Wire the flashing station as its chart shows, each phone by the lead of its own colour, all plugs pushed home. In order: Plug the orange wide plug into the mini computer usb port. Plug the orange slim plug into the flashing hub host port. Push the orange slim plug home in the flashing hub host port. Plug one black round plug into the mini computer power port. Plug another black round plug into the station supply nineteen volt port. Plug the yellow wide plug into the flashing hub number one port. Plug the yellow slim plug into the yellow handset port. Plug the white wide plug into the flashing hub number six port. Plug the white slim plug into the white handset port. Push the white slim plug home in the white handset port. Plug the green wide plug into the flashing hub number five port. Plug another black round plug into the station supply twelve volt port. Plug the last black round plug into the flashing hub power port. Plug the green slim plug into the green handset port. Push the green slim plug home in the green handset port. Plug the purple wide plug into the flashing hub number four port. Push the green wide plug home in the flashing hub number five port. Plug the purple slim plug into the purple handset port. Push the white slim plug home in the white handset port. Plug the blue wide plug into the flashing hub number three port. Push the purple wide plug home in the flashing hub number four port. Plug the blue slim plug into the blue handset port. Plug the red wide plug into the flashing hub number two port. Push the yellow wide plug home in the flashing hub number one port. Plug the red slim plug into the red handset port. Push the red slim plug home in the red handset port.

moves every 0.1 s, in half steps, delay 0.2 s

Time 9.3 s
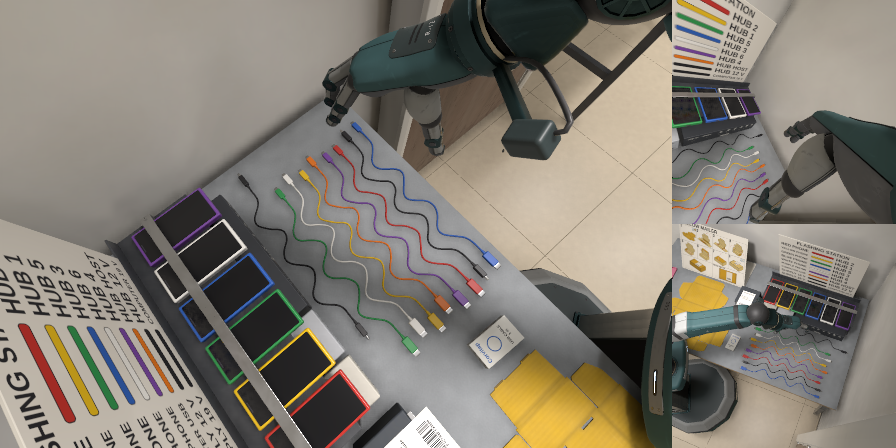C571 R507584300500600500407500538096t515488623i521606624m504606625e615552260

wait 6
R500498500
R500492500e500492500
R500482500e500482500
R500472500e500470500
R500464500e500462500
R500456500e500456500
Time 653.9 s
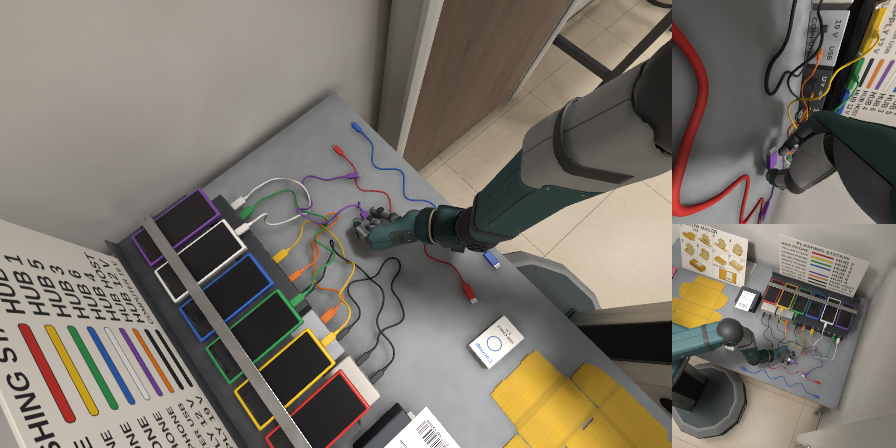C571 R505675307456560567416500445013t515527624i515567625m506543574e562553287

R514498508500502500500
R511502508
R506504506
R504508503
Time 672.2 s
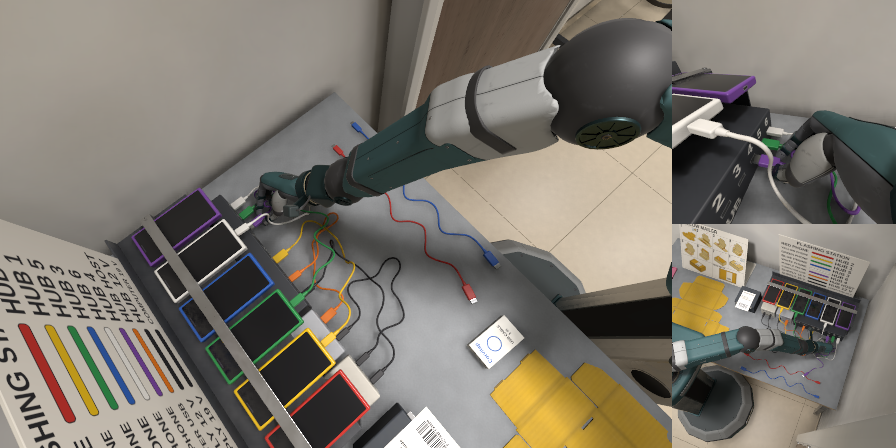C571 R451672308450576458442506581004t514532625i516558627m507545562e551564296

R496500497
R495500496500500500500t502513496i502486495
hold
Rt502515496i502484495
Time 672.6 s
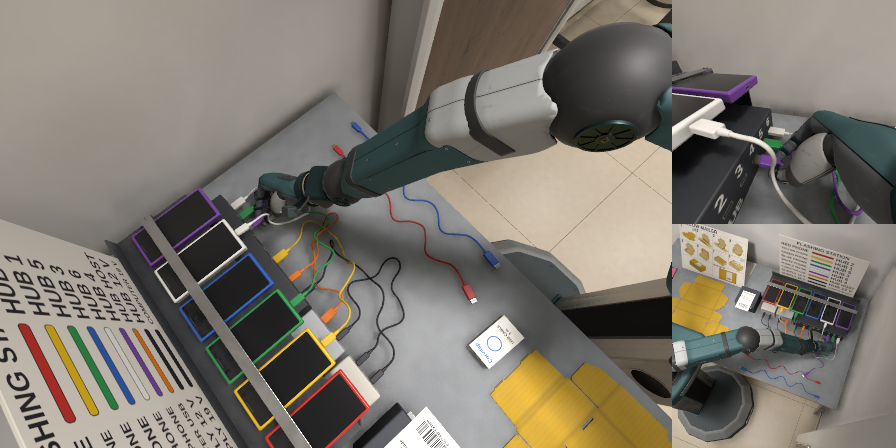C571 R450672307450576458442507581004t514532625i516558627m507545562e551565296

R499498498t503517495i503482494
Rt503519494i503481493
Rt504521493i504479491
Rt504522492i504477490
Ri504477491
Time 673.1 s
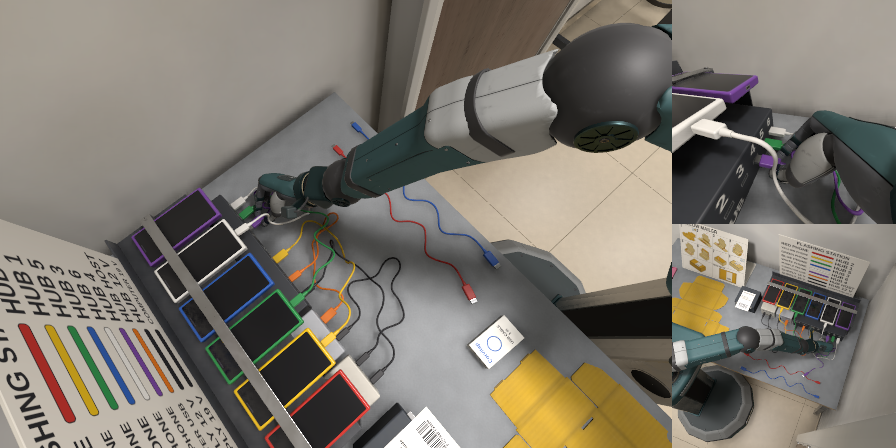C571 R450672307450576458442507581004t513533625i516558627m507545562e551565296

hold
hold
R500498496500500504500
R500498496499502510500
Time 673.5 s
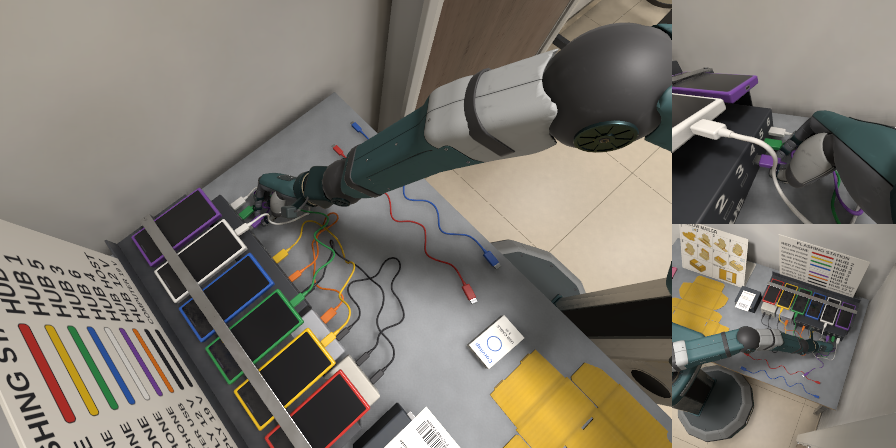C571 R450672307450576458442507581003t513533625i517558627m507545562e551565296

R502498495498504513500
R501496493496504514500
R501496493498504513500
R501496493498502513500
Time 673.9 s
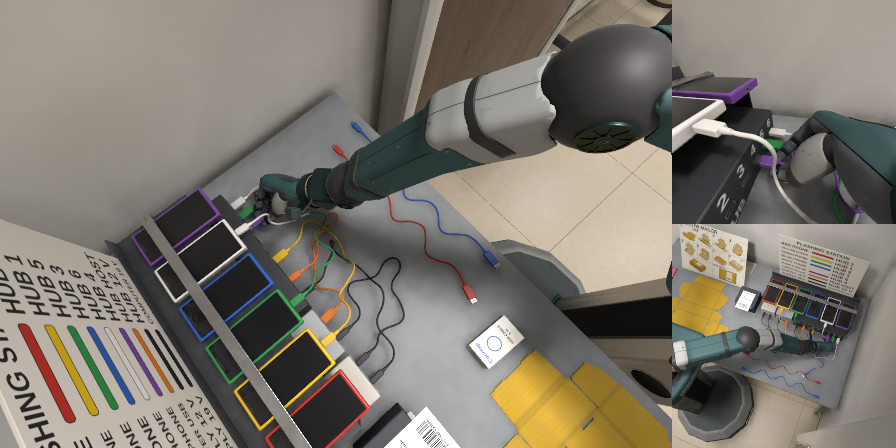C571 R450672307447573458442505582003t513533625i516558627m507545562e551565296

R501496493498502513500
R501496493495502512500
R499498494498502508500
hold
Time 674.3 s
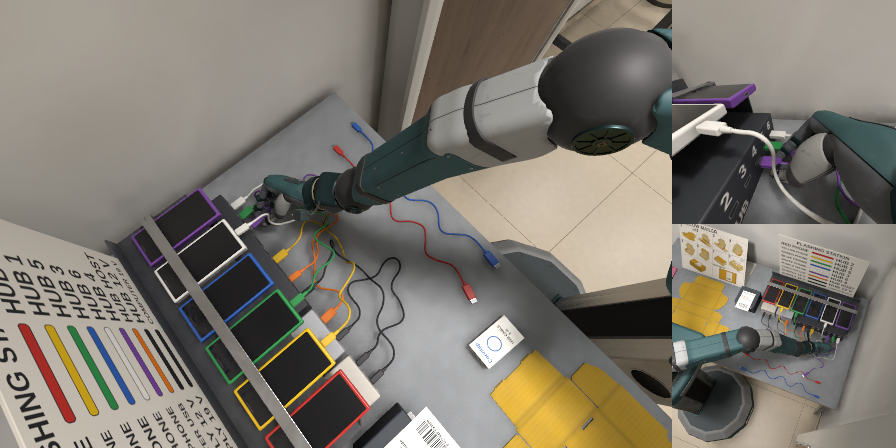C571 R451671306439567458444501583003t513534625i516558627m507545562e551566296

hold
hold
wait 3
R497498495496502505500
R497500495490504508500
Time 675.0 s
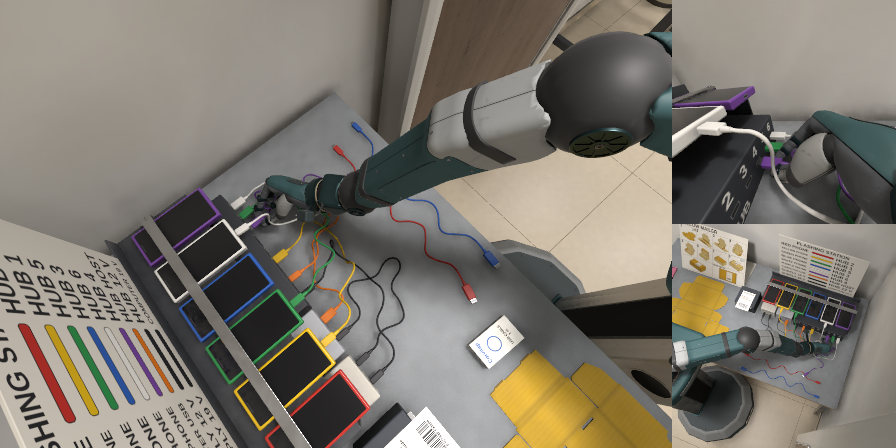C571 R451671306436565458445500583003t512534624i516558627m507545562e551567296

R498500492490506510500
R496500493490506510500
R496500493491504509500
R496500493491504509500
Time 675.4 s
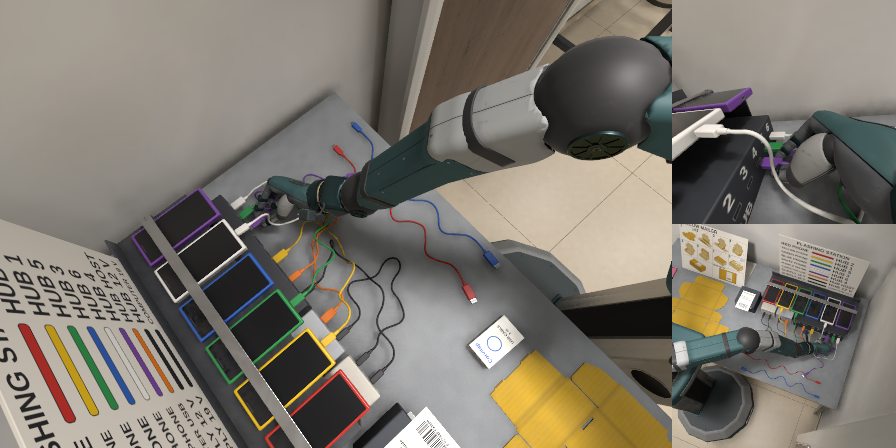C571 R451671306434561457447502585003t512534624i516558627m507545562e551568296

R496500493490504510500
R494500494490506510500
R494498494
hold
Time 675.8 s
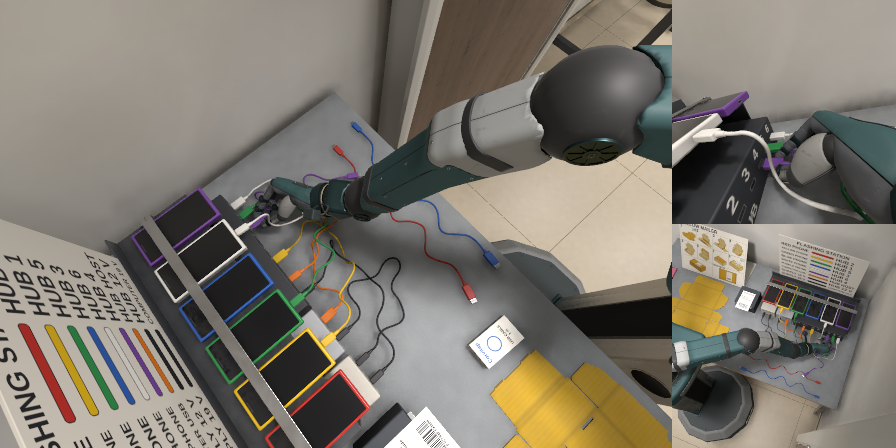C571 R451671306428553456450504587002t511534624i516558627m507545562e551570295

hold
hold
hold
hold
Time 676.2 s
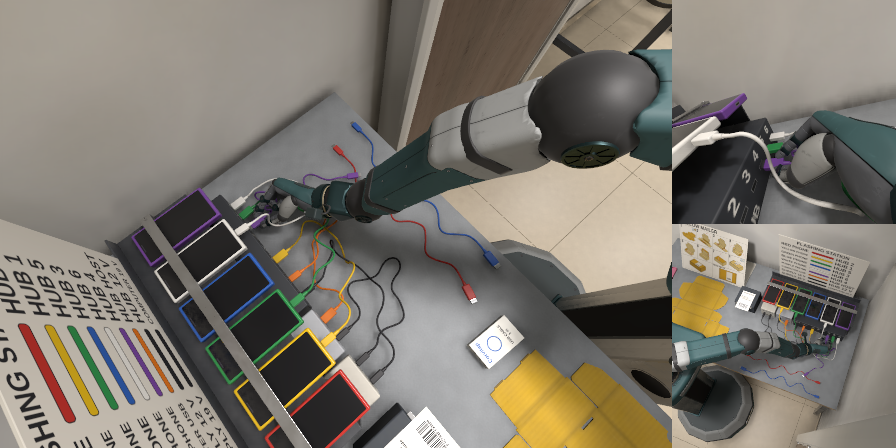C571 R451671305426551456451505587002t510535624i516558627m507545562e551571295

hold
R494498494498500496500
R492496493498498492500
R492496493499498489500
R492496493500498488500
R492496493500498488500
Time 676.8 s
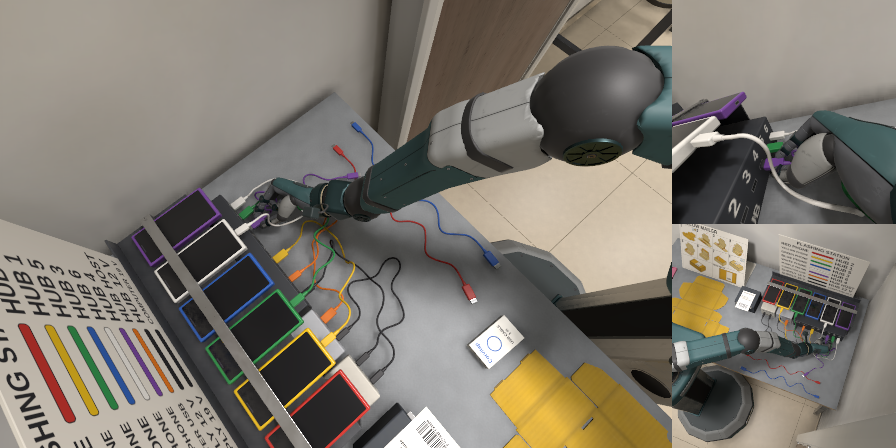C571 R450671305428553455451508587002t510535624i516559627m507545562e551570295

R493496492499498489500
hold
hold
R494500494
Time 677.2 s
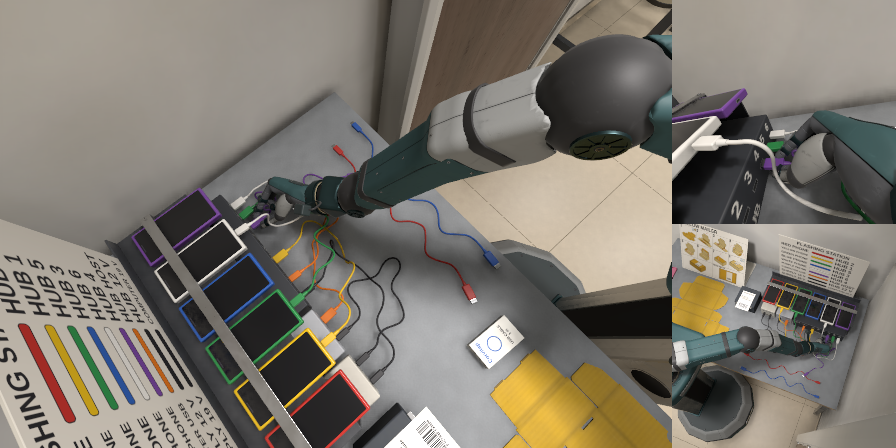C571 R450670305432558455451511587002t510535624i516559627m507545562e551567295

hold
hold
hold
hold
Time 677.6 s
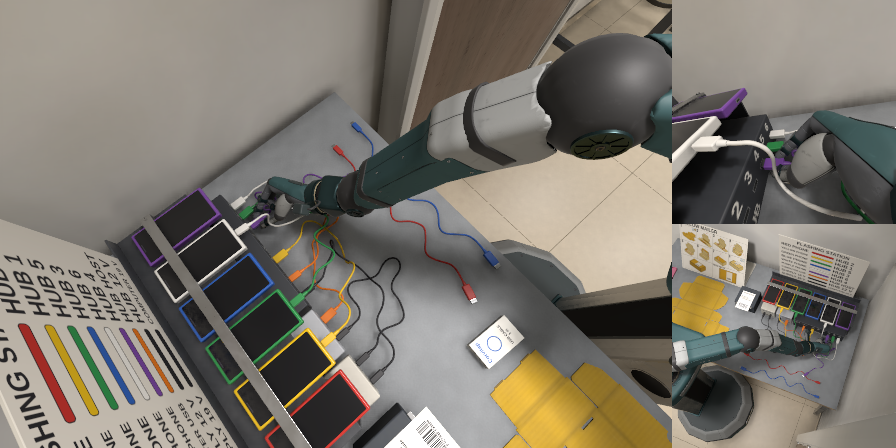C571 R450670305433559454452512587002t510535624i516559627m507545562e551567295

hold
R493500492
R493500492500498500500
R492498490
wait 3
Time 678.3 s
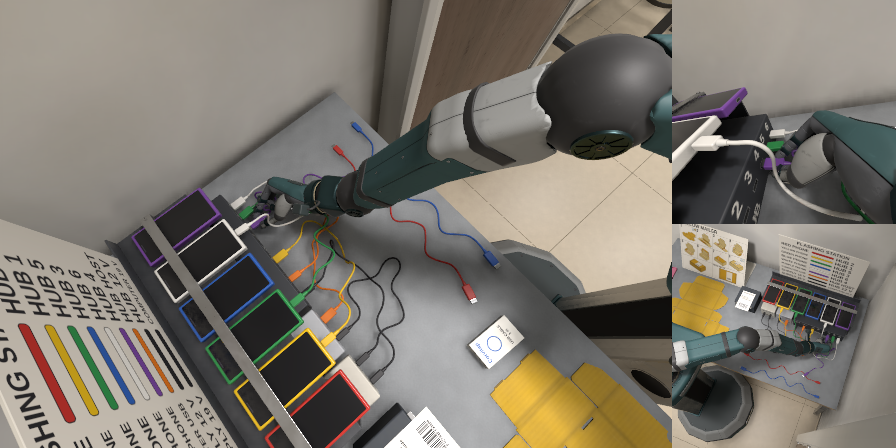C571 R450670305433559454451512587002t510535624i516559627m507545562e551567295

R492500490
hold
hold
hold
hold
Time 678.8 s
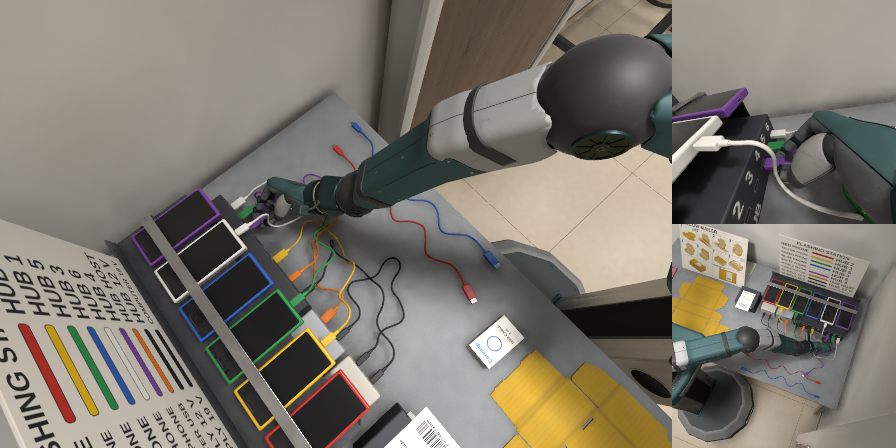C571 R450670305434559454451512587002t509535624i516559627m507545562e551567295

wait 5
R492500490
R490500490
hold
R492498489
hold
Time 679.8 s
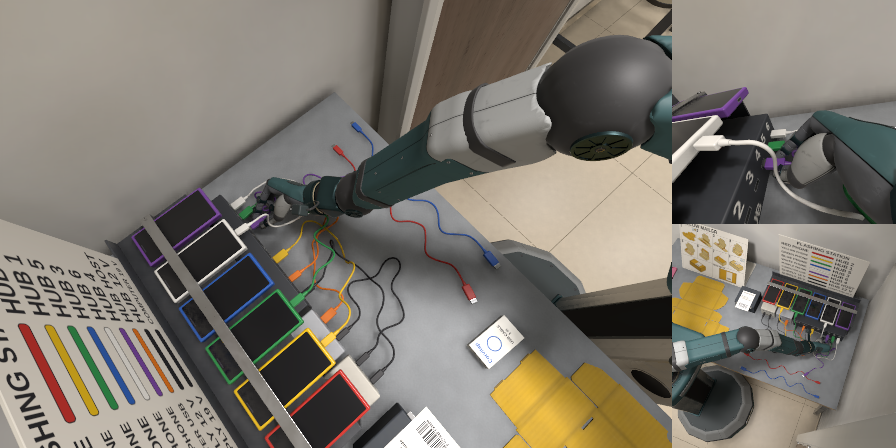C571 R450670305434559454451512586001t509535624i516559627m507545562e551567295

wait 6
R493500492
R497500495
R498498496
R499498498500500500500
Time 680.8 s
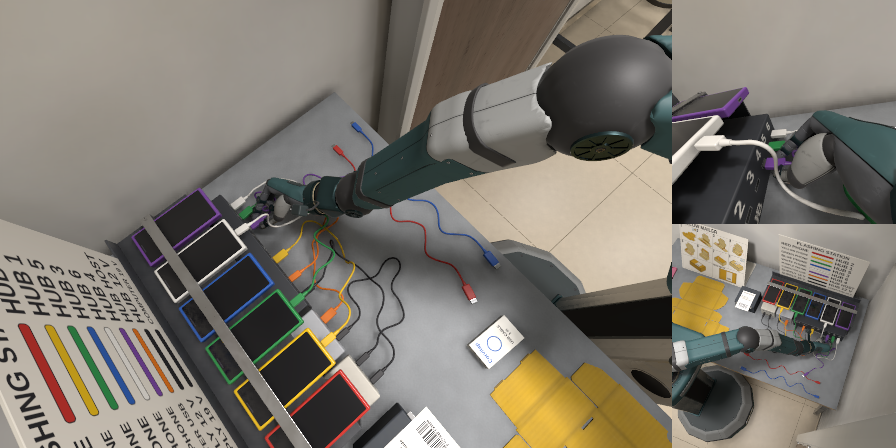C571 R450670305434559454451512586001t509535624i516559627m507545562e551567295

hold
Rt508519494
Rt507514496i502483493m500500502
Rt506503499i500495497m500499507
Rt506496500i499504498
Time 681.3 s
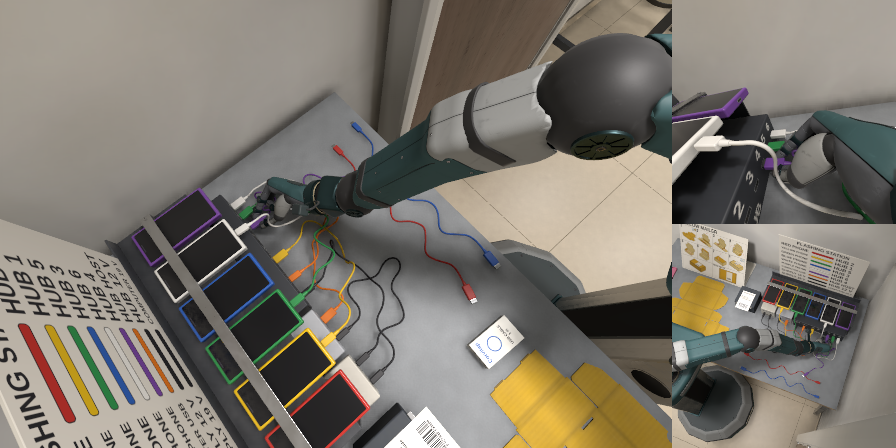C571 R450670305434559454451512587002t509535624i516559627m507545562e551566295

Rt506495501i499505499m500499509
Rt505495501i499505499m499500507
Ri500504499m499499506
Rt501499500m499500505
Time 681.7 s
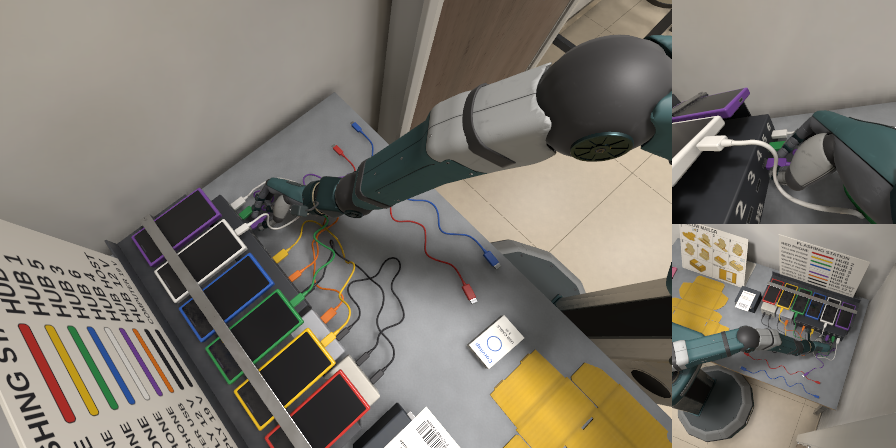C571 R450670304434559454451512586007t515531624i515563625m507544571e551566295

Rt500500499i500502500
Rt499501500
Ri499502501
Rt499500500
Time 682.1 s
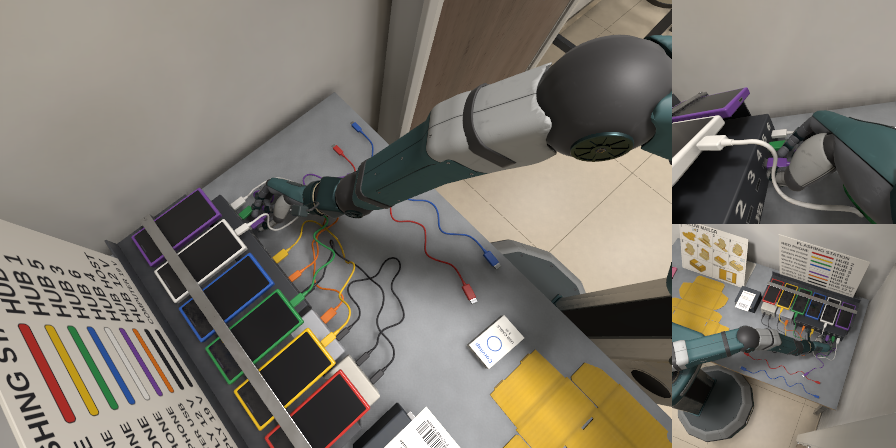C571 R450670304434559454451512586009t516529624i516564624m506543577e551566295

hold
Ri499501501m500500499
Rm500500498
hold
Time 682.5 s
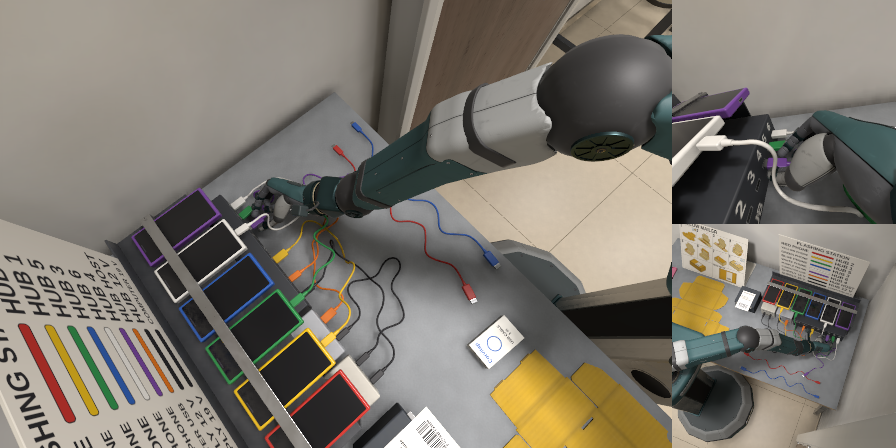C571 R450670305433559454451512586009t515530624i515564625m506543577e551566295

R500502500m500500498
R504502503500500504500
R508502507501502511500
R511500508501502513500
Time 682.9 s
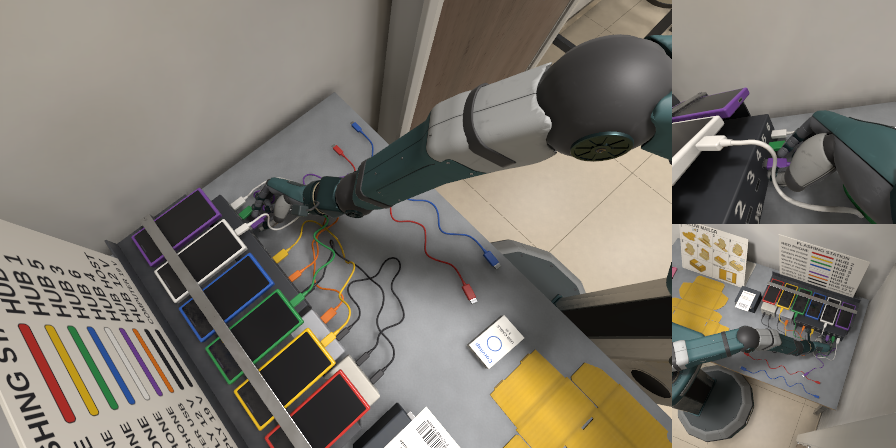C571 R450670305433559454451512587009t515529624i515564626m506543575e551567295

R511500508502502512500
R511500508502502512500i500499500
R511500508502502512500
R507500505500502509500
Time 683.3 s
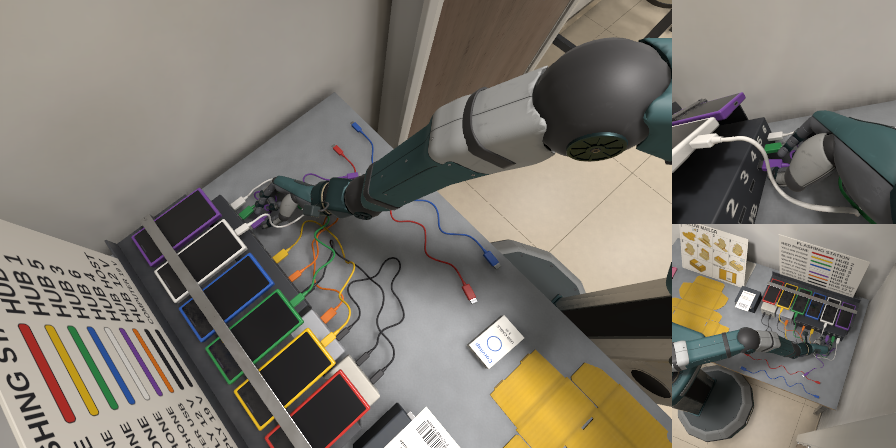C571 R452670306428554456452507587010t515529624i515565626m506543574e551568296

R504500503
hold
hold
hold
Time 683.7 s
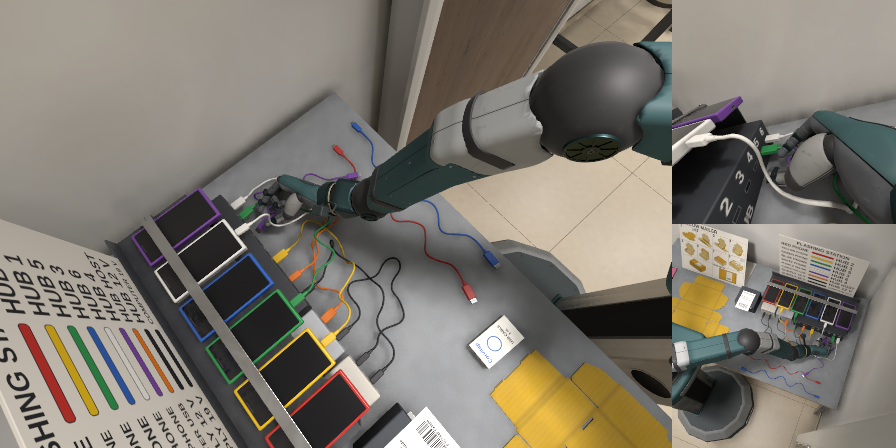C571 R453670307425550457452504588009t515529624i515564626m506543574e551570296

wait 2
R508496507504500498500
R517494514505500497500
R519492517507500496500
R518492515505500497500
R518492515507500496500
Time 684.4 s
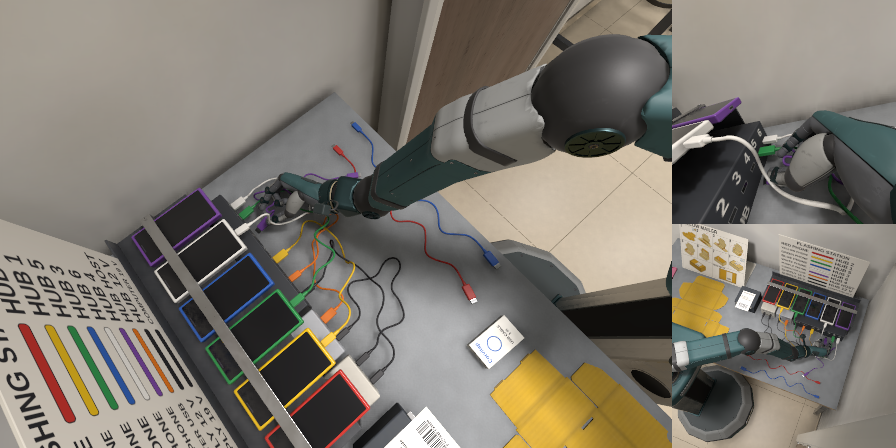C571 R455670309426552458452503588009t515529624i515564626m506543574e551568297

R519494514504500495500
R513494511504500498500
R505498504502500499500
R500500500
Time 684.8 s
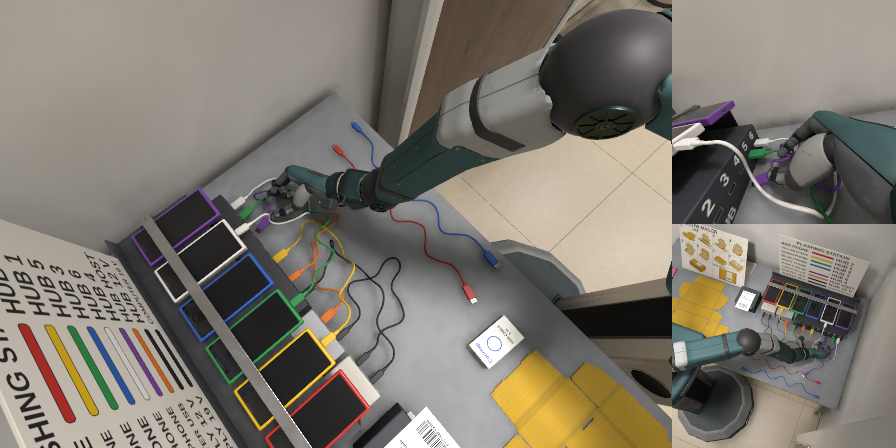C571 R458668312427555460452500588009t515529624i515564626m506543574e552564299

hold
hold
hold
hold
R493498495511494499500
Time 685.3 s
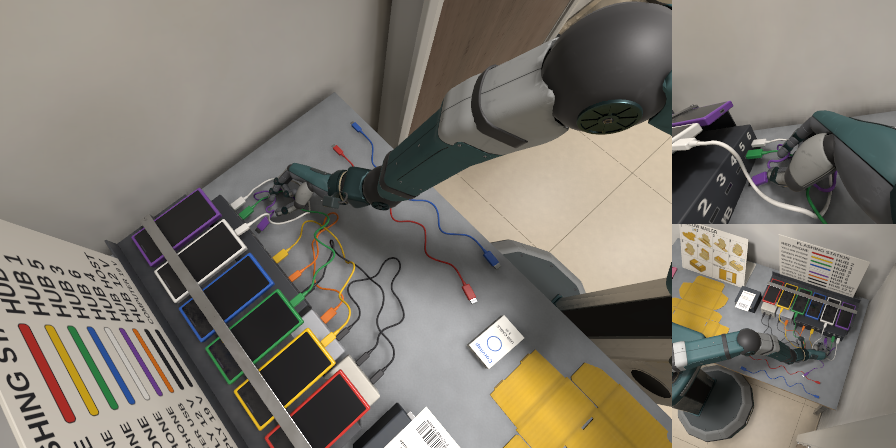C571 R459668312427556460452500588009t515529624i515564626m506543574e552563299

R486496487521486497500
R483496482528482496500
R483498482529484498500
R485502485522486499500
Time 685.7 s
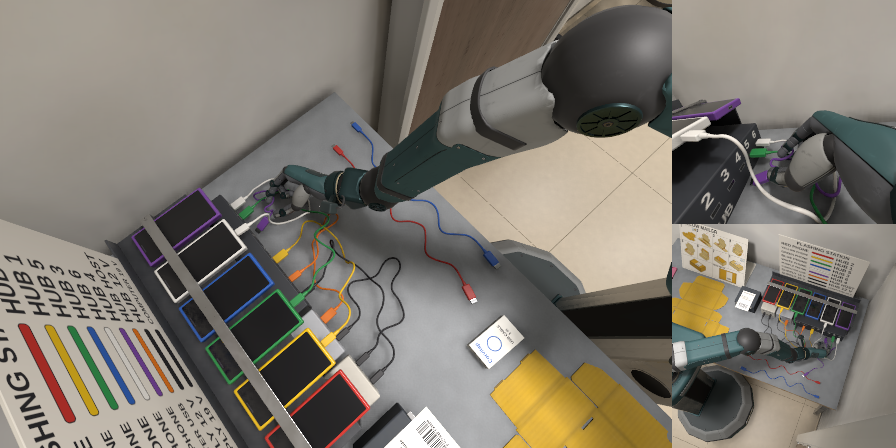C571 R457668311430561462447492584009t515529624i515564626m506543574e551563299

R489508488515490499500
R492514490508494498500
R492518493
R493518495
